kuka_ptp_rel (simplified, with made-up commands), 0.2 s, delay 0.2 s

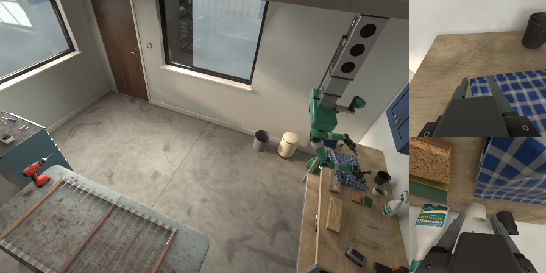R joints 5 27 74 9 -54 168, 584 -224 966, 75 6 -66, -8 100 -1, 60. L joints -2 24 78 -2 -54 2, 569 187 955, 74 0 -67, 0 -100 0, 46. Torso joints 372. Base. Camera -524 -1704 2569, -21 68 -70, 95 32 3

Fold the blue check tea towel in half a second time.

R: PTP_REL {A1 -0.06, A2 -0.04, A3 -0.01, A4 -0.05, A5 0.05, A6 0.06}
L: PTP_REL {A1 0.01, A2 -0.06, A3 0.08, A4 0.01, A5 -0.03, A6 -0.01}
